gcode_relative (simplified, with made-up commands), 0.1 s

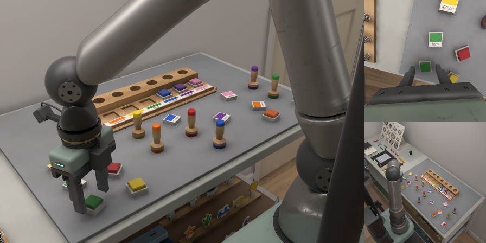R 291 345 901, 0 0 -100, 40 -92 0, 54. Camera -229 556 1371, 67 -54 -51, -64 -77 -1

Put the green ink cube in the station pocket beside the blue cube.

G91 G1 X0.0 Y-0.2 Z-3.5
